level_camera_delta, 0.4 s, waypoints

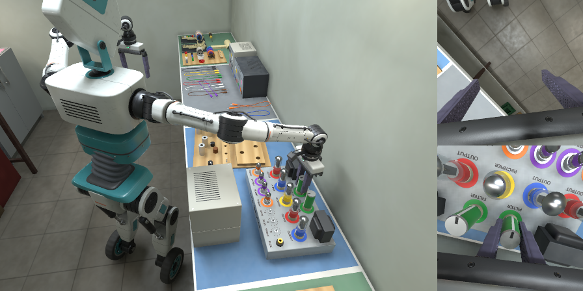R 323 819 717, 0 100 1, -26 -1 97, 32. L -456 633 1377, 0 100 0, -93 0 37, 128. Base. Camera 916, -1 64 77, 100 1 0

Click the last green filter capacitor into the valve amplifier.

R500497500500500500515 L499500500 B500500500
